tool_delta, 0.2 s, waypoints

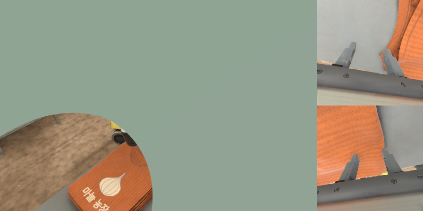R 23 686 833, -22 96 18, -66 -1 -75, 51. L 219 676 1135, 6 100 5, -66 8 -75, 60. Base. Camera 750, -4 56 83, 100 8 0

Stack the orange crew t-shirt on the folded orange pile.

R509474485497505501508 L488512496495500500500 B500500500
